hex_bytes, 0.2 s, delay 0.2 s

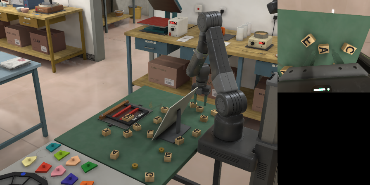R 366 965 1836, -1 100 0, 89 0 -46, 54. Base. Camera 1024, -1 43 90, 100 2 0

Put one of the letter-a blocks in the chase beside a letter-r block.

80080080080080080082B800800800
